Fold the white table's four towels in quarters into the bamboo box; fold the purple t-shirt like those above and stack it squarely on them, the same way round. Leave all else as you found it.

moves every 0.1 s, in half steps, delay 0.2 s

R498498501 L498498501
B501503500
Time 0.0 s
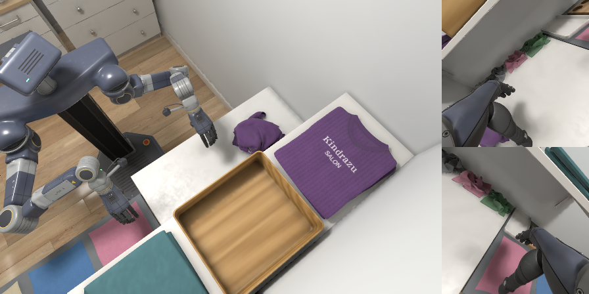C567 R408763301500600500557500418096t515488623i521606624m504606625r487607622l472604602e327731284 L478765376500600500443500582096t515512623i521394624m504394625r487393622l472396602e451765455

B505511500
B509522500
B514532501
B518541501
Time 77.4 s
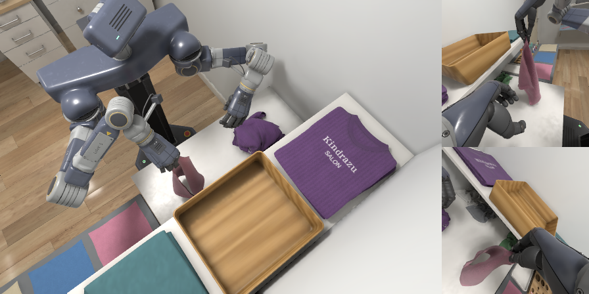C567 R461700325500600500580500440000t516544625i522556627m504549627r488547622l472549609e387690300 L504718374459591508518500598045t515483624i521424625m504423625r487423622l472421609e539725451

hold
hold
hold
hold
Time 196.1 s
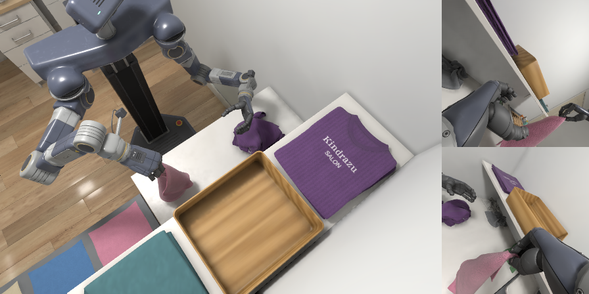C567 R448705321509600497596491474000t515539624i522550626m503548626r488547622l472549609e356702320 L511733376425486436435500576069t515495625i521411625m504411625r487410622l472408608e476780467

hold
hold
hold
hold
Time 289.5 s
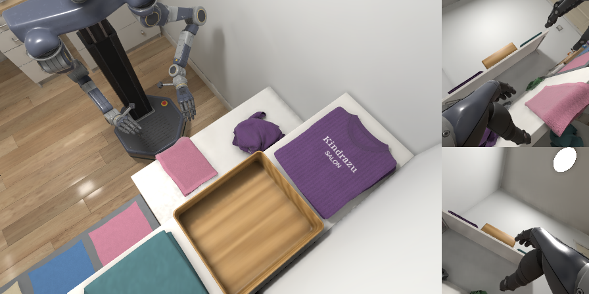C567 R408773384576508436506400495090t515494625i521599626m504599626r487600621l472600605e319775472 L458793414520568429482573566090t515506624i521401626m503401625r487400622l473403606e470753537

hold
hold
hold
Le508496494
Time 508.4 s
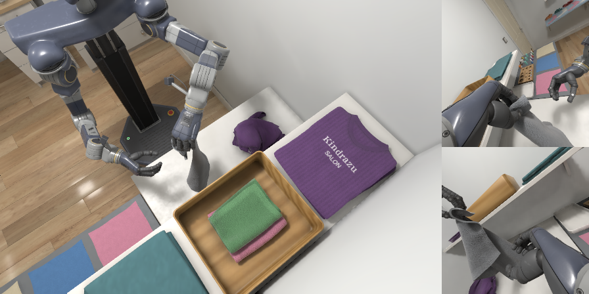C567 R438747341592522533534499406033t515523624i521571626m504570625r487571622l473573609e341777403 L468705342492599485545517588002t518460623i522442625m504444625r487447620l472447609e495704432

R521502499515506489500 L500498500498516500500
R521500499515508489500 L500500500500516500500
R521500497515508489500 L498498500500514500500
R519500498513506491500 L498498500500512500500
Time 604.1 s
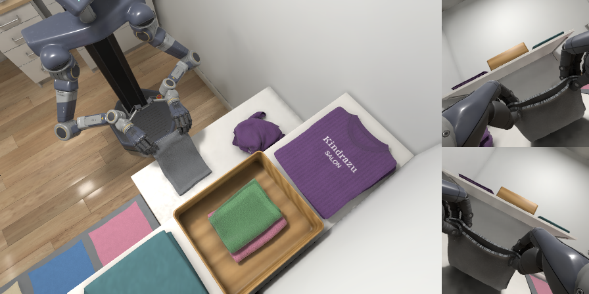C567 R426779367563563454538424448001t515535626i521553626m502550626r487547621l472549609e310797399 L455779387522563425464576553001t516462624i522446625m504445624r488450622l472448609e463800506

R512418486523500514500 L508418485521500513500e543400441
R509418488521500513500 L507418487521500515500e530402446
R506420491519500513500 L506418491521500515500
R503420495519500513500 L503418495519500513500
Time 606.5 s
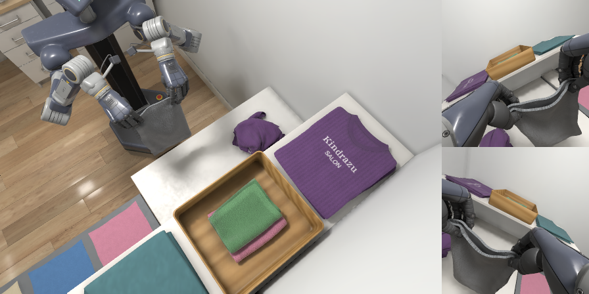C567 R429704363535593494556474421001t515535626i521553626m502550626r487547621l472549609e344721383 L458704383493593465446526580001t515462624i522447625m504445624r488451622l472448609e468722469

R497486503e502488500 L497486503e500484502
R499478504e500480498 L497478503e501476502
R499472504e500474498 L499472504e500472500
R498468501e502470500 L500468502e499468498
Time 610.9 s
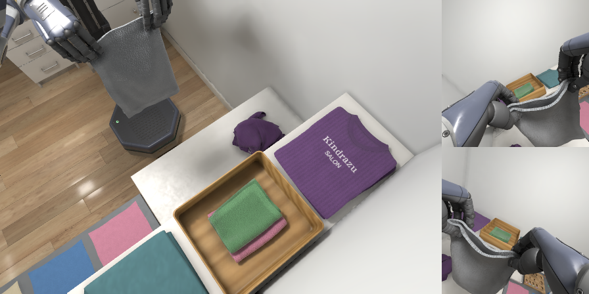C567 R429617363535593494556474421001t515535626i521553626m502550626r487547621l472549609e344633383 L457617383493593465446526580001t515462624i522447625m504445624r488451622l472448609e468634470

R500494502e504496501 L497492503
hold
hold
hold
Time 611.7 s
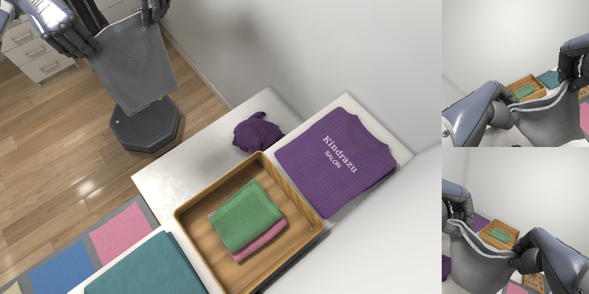C567 R430614363535593494556474421001t515535626i521553626m502550626r487547621l472549609e343631383 L457614383493593465446526580001t515462624i522447625m504445624r488451622l472448609e468632470

Le481524467
hold
hold
hold
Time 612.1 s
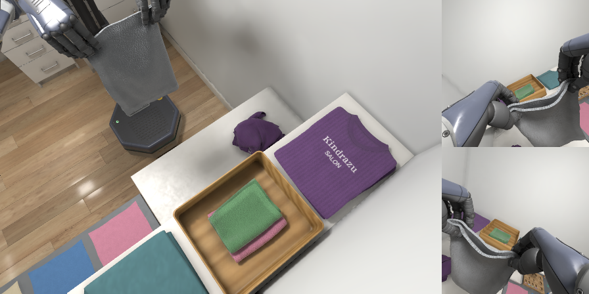C567 R430614363535594494556474421001t515535626i521553626m502550626r487547621l472549609e344631383 L457614382493593465446526580001t515462624i522447625m504445624r488451622l472448609e466636464

hold
Re512508501
Re529520501
R498498501e538528503
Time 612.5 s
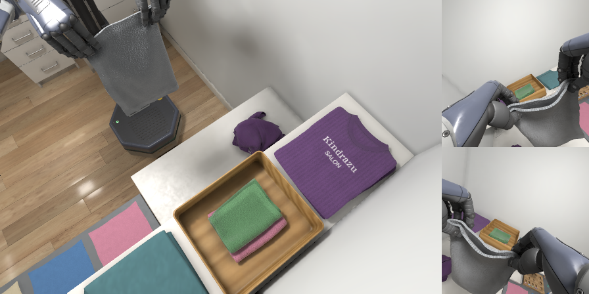C567 R429614363535593494556474421001t515535626i521553626m502550626r487547621l472549609e343631383 L457614383493593465446526580001t515462624i522447625m504445624r488451622l472448609e466636464

Re542528506
Re533522506
hold
hold
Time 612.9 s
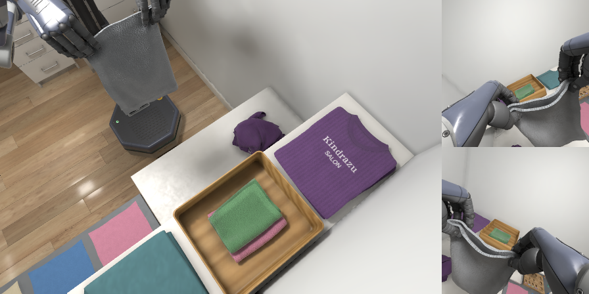C567 R429614363535593494556474421001t515535626i521553626m502550626r487547621l472549609e352638384 L458614382493593465446526580001t515462624i522447625m504445624r488451622l472448609e466636464

hold
hold
hold
B501500500
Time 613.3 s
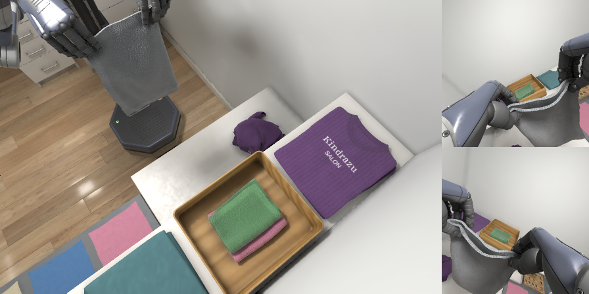C567 R429614363535594494556474421001t515535626i521553626m502550626r487547621l472549609e352638384 L457614383493593465446526580001t515462624i522447625m504445624r488451622l472448609e466636464

B504500500
B509501500
B515501500
B521501500
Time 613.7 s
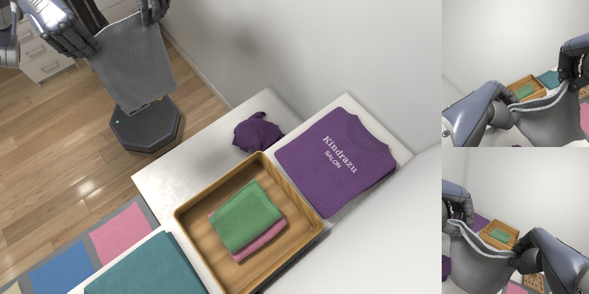C567 R430614363535593494556474421001t515535626i521553626m502550626r487547621l472549609e353638383 L458614382493593465446526580001t515462624i522447625m504445624r488451622l472448609e467636463

B526502500
B530503500
B533502500
B537502500
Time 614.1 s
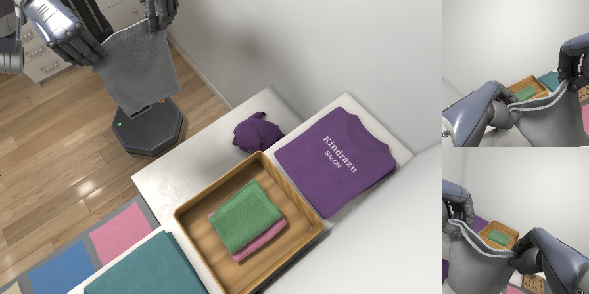C567 R436614354535593494556474421001t515535626i521553626m502550626r487547621l472549609e361638374 L464614374493593465446526580001t515462624i522447625m504445624r488451622l472448609e474637454

B541503501
B544504501
B546503500
B548503500
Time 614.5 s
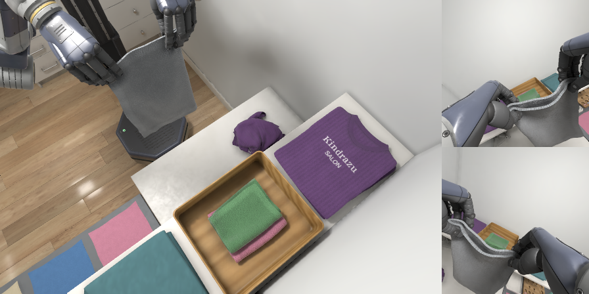C567 R447614341535593494556474422001t515535626i521553626m502550626r487547621l472549609e372638360 L475614361493593465445526580001t515462624i522447625m504445624r488451622l472448609e485636440

B550503500
B551504500
B551504500
B551504500
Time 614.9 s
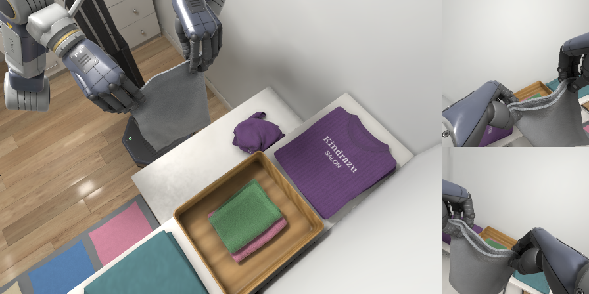C567 R459614326535594494556474421001t515535626i521553626m502550626r487547621l472549609e382638347 L487614346493593465445526580001t515462624i522447625m504445624r488451622l472448609e495636427

B550503501
B549503501
B547503500
B545504500
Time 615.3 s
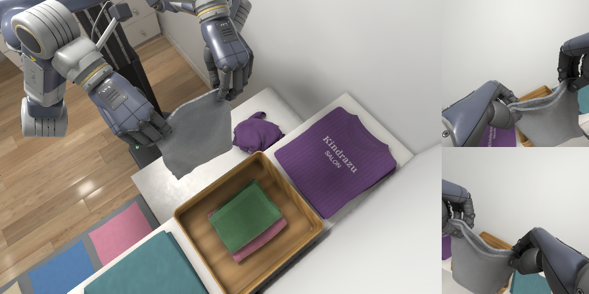C567 R476614306535594494556474422001t515535626i521553626m502550626r487547621l472549609e400638325 L504614326493593465445526580001t515462624i522447625m504445624r488451622l472448609e513636406

B542503500
B539503500
B535502500
B531502500
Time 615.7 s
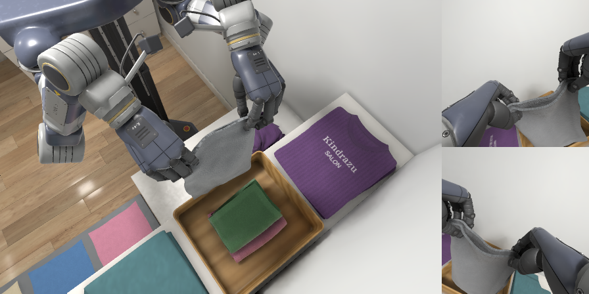C567 R487614293535594494556474422001t515535626i521553626m502550626r487547621l472549609e409638314 L515614312493593465445526580001t515462624i522447625m504445624r488451622l472448609e523636394

B527502500
B522502500
B517501500
B512501500
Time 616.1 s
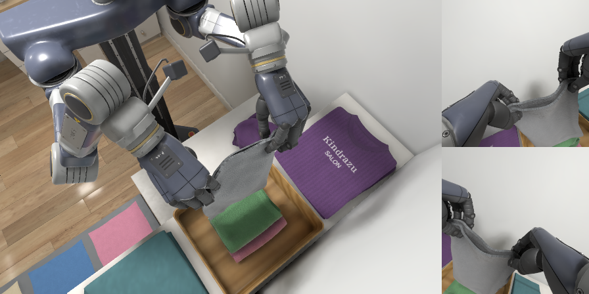C567 R496614281535594494556474422001t515535626i521553626m502550626r487547621l472549609e420638301 L524614300493593465445526580001t515462624i522447625m504445624r488451622l472448609e533636381

B507501500
hold
hold
hold
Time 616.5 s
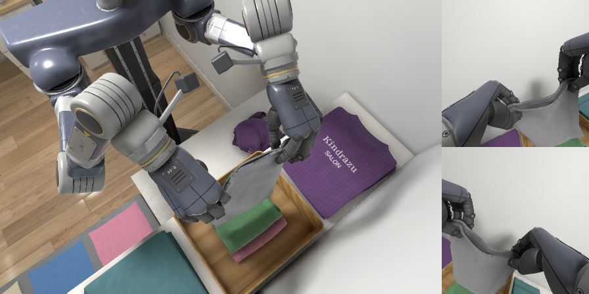C567 R499614277535594494556474422001t515535626i521553626m502550626r487547621l472549609e422638298 L527614297493593465445526580001t515462624i522447625m504445624r488451622l472448609e535636379

hold
hold
hold
hold
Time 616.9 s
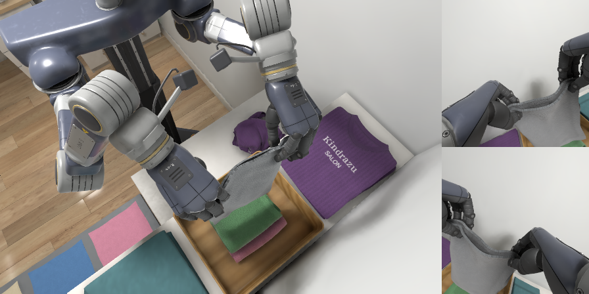C567 R499614278535593494556474422001t515535626i521553626m502550626r487547621l472549609e422638298 L527614297493593465445526580001t515462624i522447625m504445624r488451622l472448609e535636379

hold
hold
L497498505
hold
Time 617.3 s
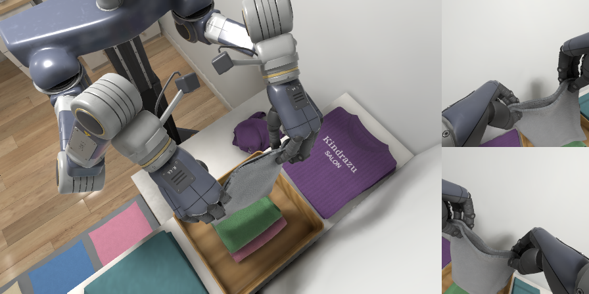C567 R499614277535594494556474422001t515535626i521553626m502550626r487547621l472549609e422638298 L527614297493593465445526580001t515462624i522447625m504445624r488451622l472448609e535636378

hold
hold
R500500502
hold
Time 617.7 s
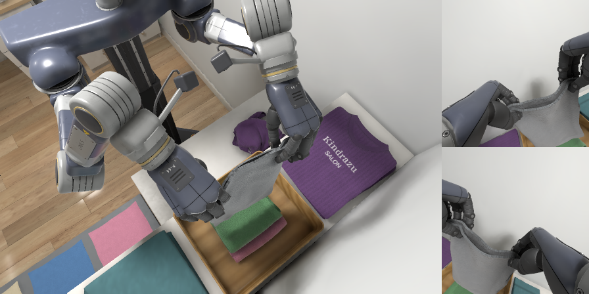C567 R499614277535593494556474422001t515535626i521553626m502550626r487547621l472549609e422638298 L527614297493593465445526580001t515462624i522447625m504445624r488451622l472448609e535637378

hold
L497498503
hold
hold
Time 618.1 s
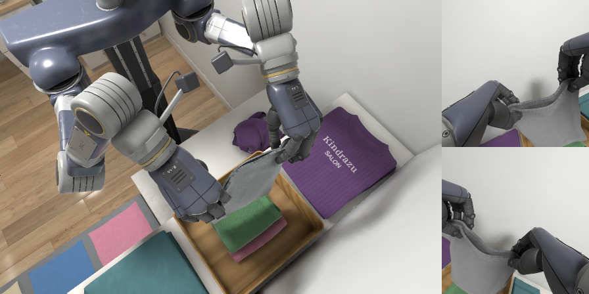C567 R499614277535594494556474422001t515535626i521553626m502550626r487547621l472549609e422638298 L527614297493593465445526580001t515462624i522447625m504445624r488451622l472448609e535637378

hold
hold
hold
hold
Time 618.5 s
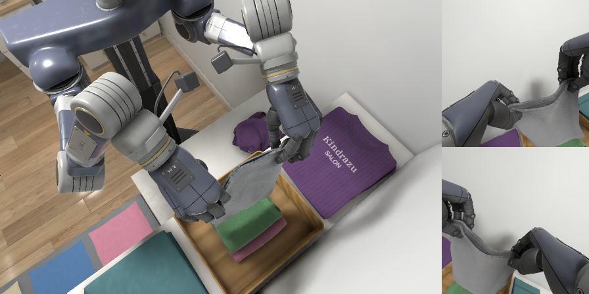C567 R499614277535594494556474422001t515535626i521553626m502550626r487547621l472549609e422638298 L527614297493593465445526580001t515462624i522447625m504445624r488451622l472448609e535637378

hold
hold
hold
hold
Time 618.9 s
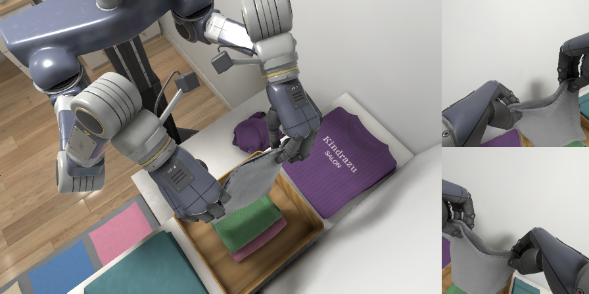C567 R499614277535594494556474422001t515535626i521553626m502550626r487547621l472549609e422638298 L527614297493593465445526580001t515462624i522447625m504445624r488451622l472448609e535637378

hold
hold
hold
hold
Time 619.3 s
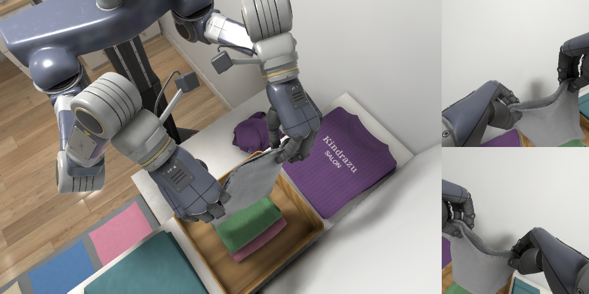C567 R499614277535594494556474422001t515535626i521553626m502550626r487547621l472549609e422638298 L527614297493593465445526580001t515462624i522447625m504445624r488451622l472448609e535637378

hold
hold
hold
hold
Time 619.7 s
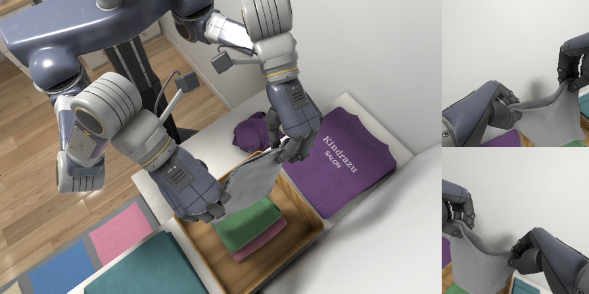C567 R499614277535594494556474422001t515535626i521553626m502550626r487547621l472549609e422638298 L527614297493593465445526580001t515462624i522447625m504445624r488451622l472448609e535637378

hold
hold
hold
hold
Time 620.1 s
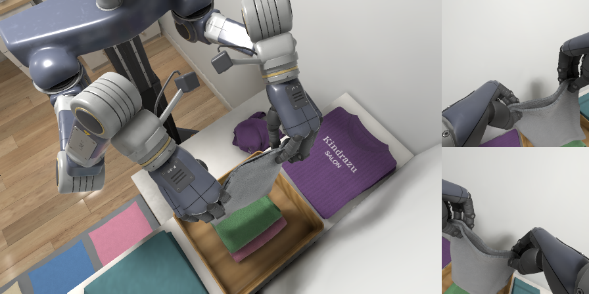C567 R499614277535594494556474422001t515535626i521553626m502550626r487547621l472549609e422638298 L527614297493593465445526580001t515462624i522447625m504445624r488451622l472448609e535637378

R497504503 L497504505
R495512505 L496512507
R492524508 L494524507
R492534508502500500500 L494534509502500500500
R492540506 L494542507
R495544505502500500500 L494544507501500502500
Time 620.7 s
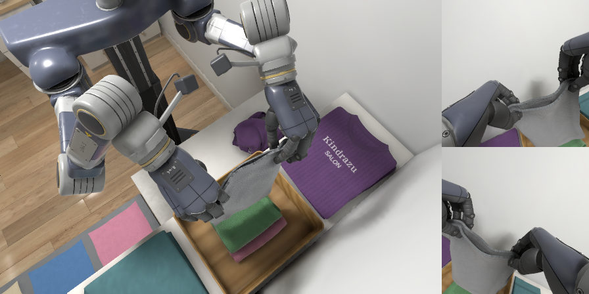C567 R498618278535594494556474421001t515535626i521553626m502550626r487547621l472549609e421643297 L527618298493593465445526580001t515462624i522447625m504445624r488451622l472448609e537641379

R495542505 L497542505
R498538501502500500500 L500538502502502500500
R506536491503500503500 L506534491504502501500
R513532481505500503500 L513532481505500503500
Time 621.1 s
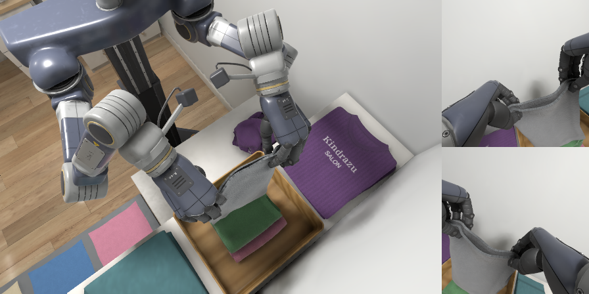C567 R498628279535594495556475421001t515535626i521553626m502550626r487547621l472549609e419651295 L526628298492594466445525580001t515462624i522447625m504445624r488451622l472448609e539649380

R519528472505500503500 L519530472507500504500
R523530466505500503500 L523530466505500503500
R522530468505500503500 L520530468505500503500e495506495
R519530472505500503500 L517530473505500503500
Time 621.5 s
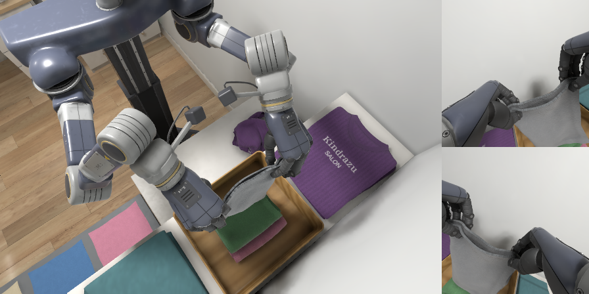C567 R501635274532595499557480420001t515535626i521553626m502550626r487547621l472549609e421654295 L530635293490595470445520581001t515462624i522447625m504445624r488451622l472448609e538652378

R516530475505500503500 L516530475503500503500
R516530477505500503500 L516530475503500503500
R516532475505500503500e508502502 L518532476505500503500
R517532473503500503500 L518532476505498503500
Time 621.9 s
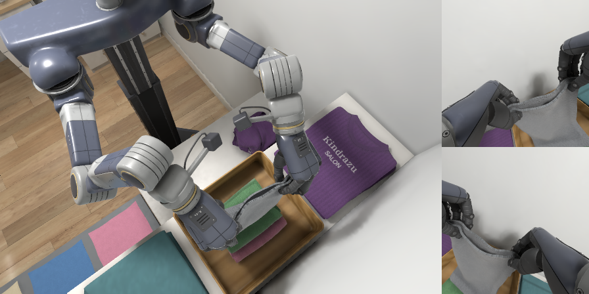C567 R506642267530595503557485420001t515535626i521553626m502550626r487547621l472549609e422655296 L534642287487595473445516582001t515462624i522447625m504445624r488451622l472448609e537653377

R517532473503500503500 L517532473505498503500
R516532475505500503500 L516532475505500503500
R516532475505502503500 L516532475503500503500
R516532477503502503500 L516532475503500503500
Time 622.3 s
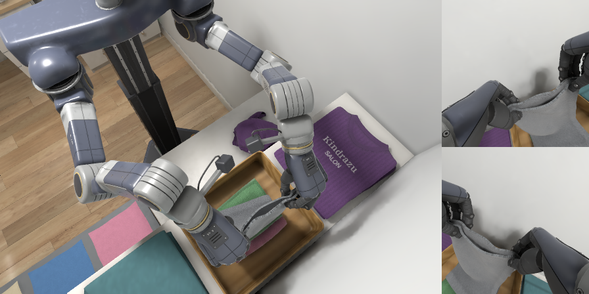C567 R510650261526596507558490419001t515535626i521553626m502550626r487547621l472549609e425655297 L539650280484596478444510582001t515462624i522447625m504445624r488451622l472448609e535654374

R516532477503500503500 L516532477505500503500
R516532475505500503500 L516532477505500503500
R516532477 L516534477503500503500
R514534477503500503500 L514534477503500503500
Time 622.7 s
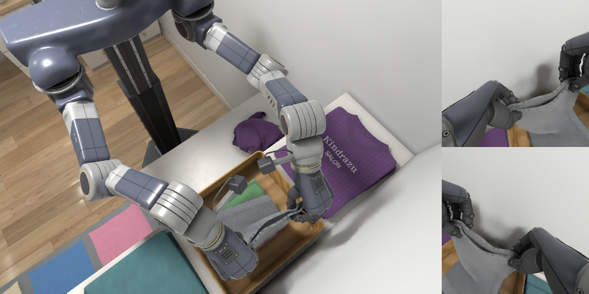C567 R514657255524597510558494419001t515535626i521553626m502550626r487547621l472549609e428655299 L542657275482597481444506582001t515462624i522447625m504445624r488451622l472448609e532654372

R513532479503500503500 L513530481503500503500
R512524484504500501500 L510524484
R506516491 L509516490502500500500
R503508497500500500500 L503508497502500500500
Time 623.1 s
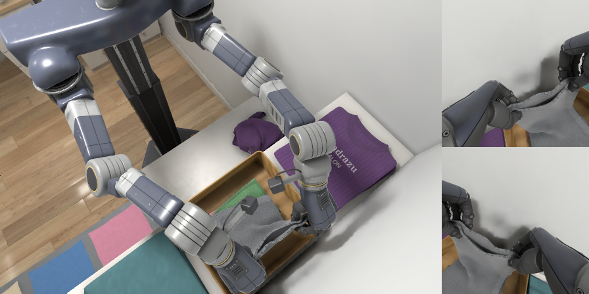C567 R518665250522597514558498419001t515535626i521553626m502550626r487547621l472549609e432653301 L546665270479597484444501583001t515462624i522447625m504445624r488451622l472448609e528653368

L498502501
hold
hold
hold
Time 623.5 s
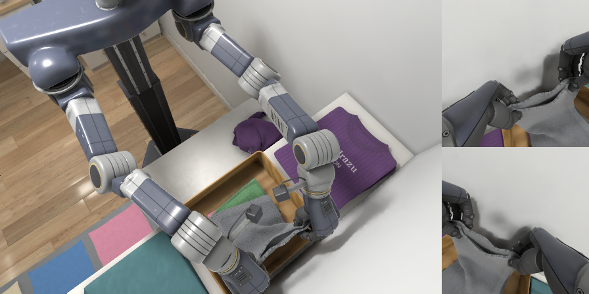C567 R519667248521597515558500419001t515535626i521553626m502550626r487547621l472549609e434652302 L548667267479597486444500583001t515462624i522447625m504445624r488451622l472448609e526651367

R497500503
hold
R495500505 L496498507
hold
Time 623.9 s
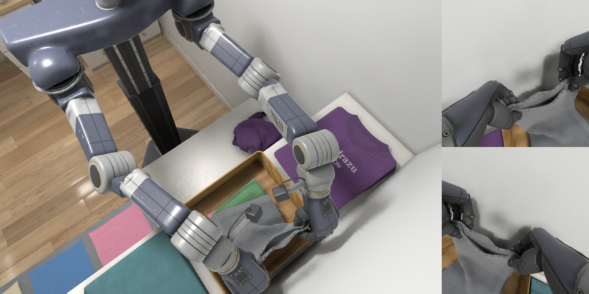C567 R519667248521597515558499419001t515535626i521553626m502550626r487547621l472549609e434652302 L548667267479597485444500583001t515462624i522447625m504445624r488451622l472448609e526651367

hold
R497498505
hold
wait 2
R496494507 L496496507
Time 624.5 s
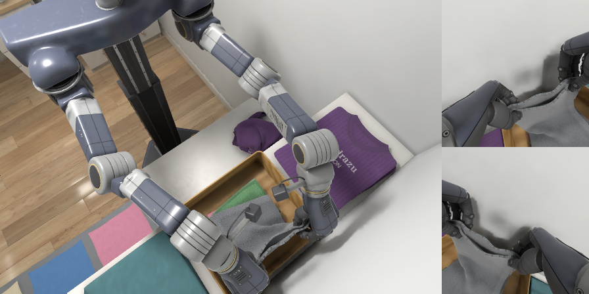C567 R519667248521597515558499419001t515535626i521553626m502550626r487547621l472549609e434653302 L547667268479597485444500583001t515462624i522447625m504445624r488451622l472448609e526652367

R493490511 L493490511498498500500
R488482516498500500500 L489480518499498498500
R485474521499498498500 L486472523499498498500
R484466525497498495500 L481466526497498497500
R483464527497498495500 L481464528497498497500
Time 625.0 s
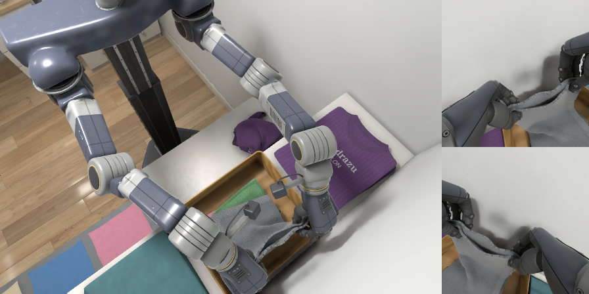C567 R518665250522597514558498419001t515535626i521553626m502550626r487547621l472549609e432654301 L546664270480597484443501582001t515462624i522447625m504445624r488451622l472448609e529653369

R481464528497498497500 L481462528497498495500e513492514
R481464528497498497500e485496492 L480462530497498495500
R481464526497498497500e485492492 L480462530497498497500
R481464526497498497500e485494494 L480462530497498497500
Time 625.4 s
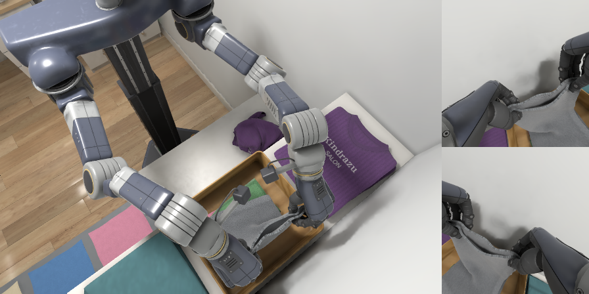C567 R515658254524596512559495420001t515535626i521553626m502550626r487547621l472549609e429655299 L543658274483597482442505581001t515462624i522447625m504445624r488451622l472448609e532653371

R483466529497496495500 L478464530497498497500
R481466528 L478464530497498497500
R481466526497496497500 L478464530497498495500
R481466526495496495500 L478462530497496495500
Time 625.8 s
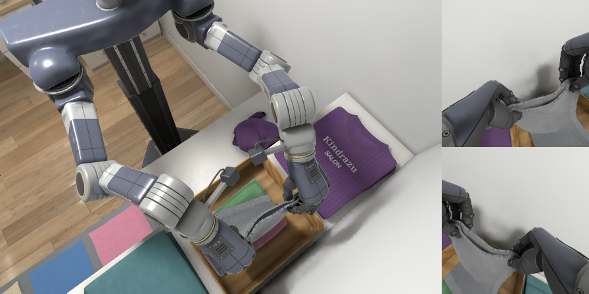C567 R511650260527596510560491421001t515535626i521553626m502550626r487547621l472549609e425655297 L539650280486597479440509580001t515462624i522447625m504445624r488451622l472448609e534652374

R481466528497496495500 L480460532497496497500
R481466528497496497500 L480462532497498497500
R481468528497496497500 L478464532497496495500
R483468529497496495500 L478466532497496495500i498511496
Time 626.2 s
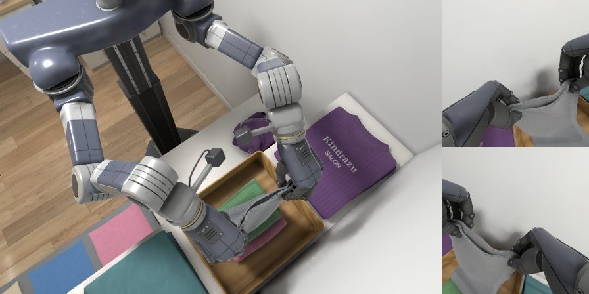C567 R507642266530595508562486423001t515535626i521553626m502550626r487547621l472549609e422654296 L534640287490596475438514578001t515462624i522447625m504445624r488451622l472448609e536649376

R481468528497496495500 L475470533497498495500
R480468530495496497500 L475474535495496497500
R480470530492494500500 L474478537492494500500m501505498
R482472531491492502500 L476482537491492502500
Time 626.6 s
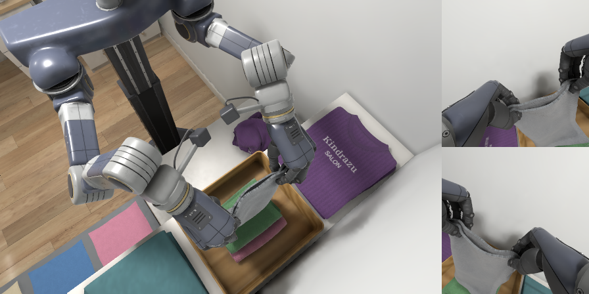C567 R504636271533594506564483425001t515536626i521553626m502550626r487547621l472549609e421653296 L530634293494596473437517576001t515462624i521447625m504445624r488451622l472448609e536647377

R484474531491492504500 L477488536491492504500
R485476527491492504500 L477492534491494504500e510506511
R489484520493494502500 L484494525493496502500
R493490513496496501500 L490496516498498501500
